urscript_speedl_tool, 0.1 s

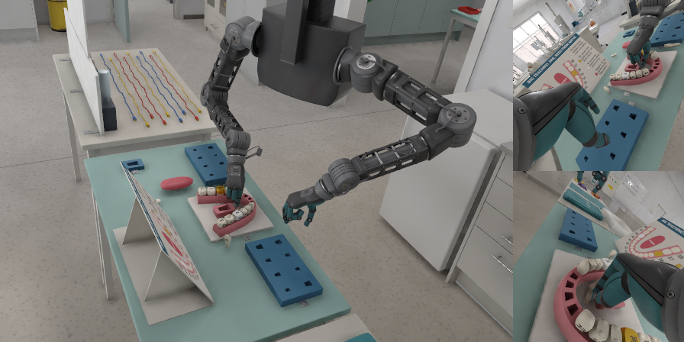R 26 1035 1350, 0 100 -9, -2 -9 -100, 0, tips 15 39 124, 18 51 126, 7 44 68, -10 41 61. L 207 908 1115, -1 100 0, 100 1 -8, 29, tips 15 -16 125, 15 -76 126, 7 -44 75, -10 -40 66. Base. Camera 1082, 5 55 83, 100 -9 0

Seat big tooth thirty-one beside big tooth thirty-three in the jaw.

speedl(in_tool([0.000, -0.001, 0.011, 0.00, 0.00, 0.00]), a=5) # right
rq_move(255) # right
set_thumb([0.000, -0.010, -0.002]) # right
set_index([0.000, 0.000, 0.000]) # right
set_middle([0.000, 0.000, 0.000]) # right
set_ring([0.000, 0.000, 0.000]) # right
speedl(in_tool([0.000, 0.000, 0.000, 0.00, 0.00, 0.00]), a=5) # left
rq_move(178) # left
set_thumb([0.000, 0.000, 0.000]) # left
set_index([0.000, 0.000, 0.000]) # left
set_middle([0.000, 0.000, 0.000]) # left
set_ring([0.000, 0.000, 0.000]) # left
set_base([0.000, 0.000, 0.00])
